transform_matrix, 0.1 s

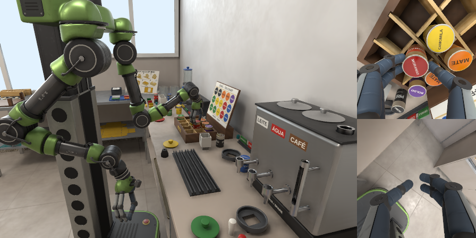R 174 -304 741, 14 -61 -78, -50 -72 48, 12, tips 0 -15 146, 12 14 147, -12 14 147. L 481 371 880, 0 -2 -100, 62 78 -1, 40, tips 0 28 145, 12 -28 146, -12 -29 147. Base. Camera 383 -919 1358, -2 94 -34, 100 2 0
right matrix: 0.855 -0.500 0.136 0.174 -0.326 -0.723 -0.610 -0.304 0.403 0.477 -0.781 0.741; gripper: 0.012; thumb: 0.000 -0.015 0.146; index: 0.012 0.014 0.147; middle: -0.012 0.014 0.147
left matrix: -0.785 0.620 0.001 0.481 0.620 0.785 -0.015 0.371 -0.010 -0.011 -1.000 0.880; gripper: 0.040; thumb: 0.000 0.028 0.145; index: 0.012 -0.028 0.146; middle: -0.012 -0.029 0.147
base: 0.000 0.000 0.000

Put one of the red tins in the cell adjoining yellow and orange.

right matrix: 0.855 -0.500 0.136 0.175 -0.326 -0.723 -0.610 -0.304 0.403 0.477 -0.781 0.741; thumb: 0.000 -0.015 0.145; index: 0.012 0.013 0.147
left matrix: -0.785 0.619 0.004 0.482 0.619 0.785 -0.015 0.371 -0.012 -0.009 -1.000 0.864; gripper: 0.026; thumb: 0.000 0.014 0.141; index: 0.012 -0.017 0.143; middle: -0.012 -0.015 0.144
